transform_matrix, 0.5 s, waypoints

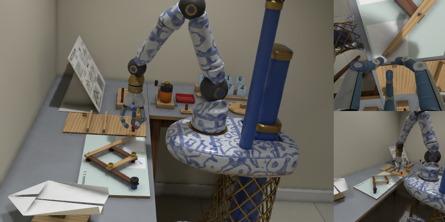R 366 -53 87, 0 0 -100, 80 -60 0, 30, tips 0 -23 147, 20 12 147, -20 12 146. Base. Camera 420 1538 862, -11 -91 -40, -99 7 10
matrix: 0.603 0.798 0.004 0.366 0.798 -0.603 -0.002 -0.053 0.001 0.005 -1.000 0.087; gripper: 0.030; thumb: 0.000 -0.023 0.147; index: 0.020 0.012 0.147; middle: -0.020 0.012 0.146
base: 0.000 0.000 0.000

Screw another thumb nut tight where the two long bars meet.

matrix: -0.351 0.936 -0.003 0.334 0.936 0.351 -0.002 -0.162 -0.001 -0.003 -1.000 0.087; middle: -0.020 0.011 0.146
